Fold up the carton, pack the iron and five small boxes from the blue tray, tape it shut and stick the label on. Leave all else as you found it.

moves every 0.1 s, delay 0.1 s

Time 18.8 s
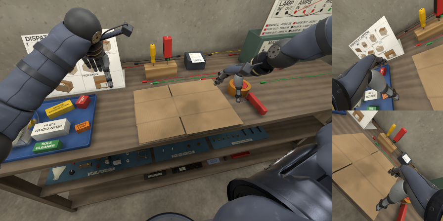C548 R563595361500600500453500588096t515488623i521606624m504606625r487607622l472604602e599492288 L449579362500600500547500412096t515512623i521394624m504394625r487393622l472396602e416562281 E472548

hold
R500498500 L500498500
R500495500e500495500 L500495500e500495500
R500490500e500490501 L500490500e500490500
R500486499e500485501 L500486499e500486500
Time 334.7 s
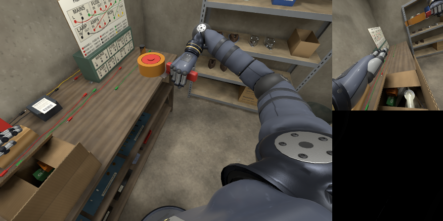C551 R518599356482595472448467421000t512556603i520535574m505535573r492528572l485523578e586577330 L393611287531587539500541409029t555396574i527356597m504347602r483355597l460377585e380557167 E469550

B435498519
B434498519
B434499518
B437499516
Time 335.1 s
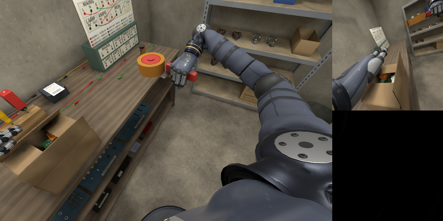C550 R518599356482595473448467421000t512556603i520535574m505535573r492528572l485523578e586577330 L393610288531587539500541409029t555396574i527356597m504347602r483355597l460377585e380557167 E469550

B441499517
B447499515
B453499512
B461499510
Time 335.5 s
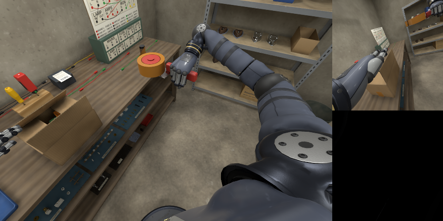C550 R518599356482595473448468421000t512556603i520535574m505535573r492528572l485523578e584577333 L393610288531587539500541409029t555396574i527356597m504347602r483355597l460377585e377557172 E469550

B471499508
B481499504
B491500501
B501500503
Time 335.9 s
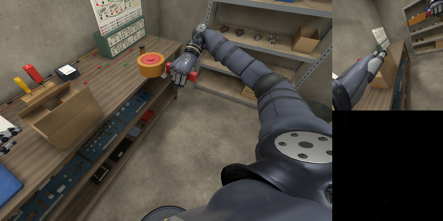C550 R518599356482595473448468421000t512556603i520535574m505535573r492528572l485523578e584577334 L393610288531587539500541409029t555396574i527356597m504347602r483355597l460377585e377557172 E469550

B513500514
B524500528
R496499502 B535501542
L496502501 B544502553
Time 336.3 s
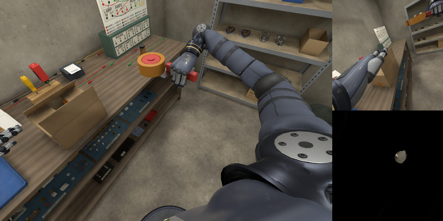C550 R517599356482595473448467421000t512556603i520535574m505535573r492528572l485523578e584577334 L392610288531587539499541409029t555396574i527356597m504347602r483355597l460377585e377558172 E469550

L496502500 B551502562
R497499501 B557503567
L499500499 B561504572
R498498499502499501500 B562504574
